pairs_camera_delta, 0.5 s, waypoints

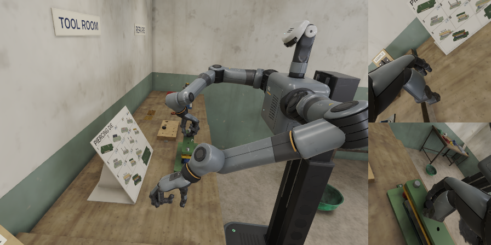R 25 60 1153, -7 94 34, 87 -11 47, 24, tips 16 26 123, 25 66 124, 6 67 124, -14 43 56. L -47 265 714, -7 92 38, 100 8 -3, 65, tips 17 -6 123, 27 -87 125, 6 -87 125, -13 -40 66. Base. Camera 633, 6 -92 -38

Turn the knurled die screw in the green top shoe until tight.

R: position x=+1 y=+1 z=+2 rotation rx=+0.3 ry=-1.6 rz=-0.5 grip=+1 thumb thumb_x=+1 thumb_y=-2 thumb_z=+1 index index_x=+0 index_y=-2 index_z=+1 middle middle_x=+0 middle_y=-4 middle_z=+1 ring ring_x=+0 ring_y=-2 ring_z=+11 | L: position x=+1 y=+0 z=+1 rotation rx=-0.3 ry=+0.1 rz=-0.4 thumb thumb_x=+0 thumb_y=+0 thumb_z=+0 index index_x=+0 index_y=+0 index_z=+0 middle middle_x=+0 middle_y=-1 middle_z=-1 ring ring_x=+0 ring_y=+0 ring_z=+0 | base forward=+0 left=+0 turn_left=+0.0
